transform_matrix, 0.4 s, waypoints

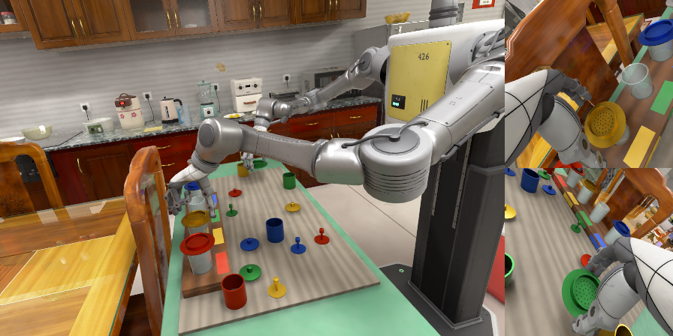R 549 -305 96, 2 1 -100, 80 60 2, 75, tips 11 3 134, 26 95 135, 7 95 135, -11 46 60. L 796 61 136, 2 0 -100, -87 49 -2, 92, tips 10 4 133, 26 -105 135, 7 -104 135, -11 -45 65. Base. Camera 732 712 485, -14 -92 -37, -97 20 -11
right matrix: -0.596 0.803 0.015 0.549 0.803 0.596 0.014 -0.305 0.002 0.020 -1.000 0.096; gripper: 0.075; thumb: 0.011 0.003 0.134; index: 0.026 0.095 0.135; middle: 0.007 0.095 0.135; ring: -0.011 0.046 0.060
left matrix: -0.486 -0.873 0.024 0.796 -0.874 0.487 -0.002 0.061 -0.010 -0.022 -1.000 0.136; gripper: 0.092; thumb: 0.010 0.004 0.133; index: 0.026 -0.105 0.135; middle: 0.007 -0.104 0.135; ring: -0.011 -0.045 0.065
base: 0.000 0.000 0.000

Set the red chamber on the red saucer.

right matrix: -0.613 0.790 0.018 0.618 0.790 0.613 0.013 -0.237 -0.001 0.022 -1.000 0.118; gripper: 0.062; thumb: 0.012 0.017 0.134; index: 0.025 0.088 0.135; middle: 0.007 0.090 0.134
left matrix: -0.487 -0.873 0.021 0.775 -0.873 0.487 -0.009 0.127 -0.002 -0.022 -1.000 0.161; gripper: 0.093; thumb: 0.009 0.004 0.133; ring: -0.011 -0.043 0.070
